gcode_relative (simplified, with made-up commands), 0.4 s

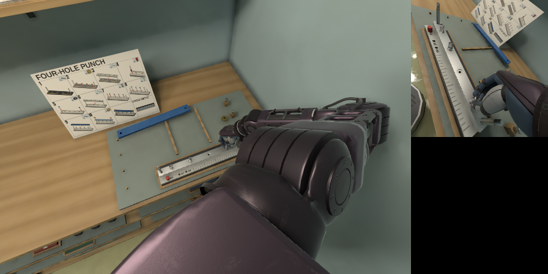R 259 -369 84, -18 11 -98, 98 9 -17, 6, tips 13 30 104, 20 49 104, 5 49 104, -8 36 47, -18 35 43. Base. Head -48 60. Camera 93 -53 762, 33 -37 -87, -75 -67 0

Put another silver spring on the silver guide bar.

G91 G1 X0.6 Y0.2 Z11.4 A0.0 B0.0 C0.0 S0.0
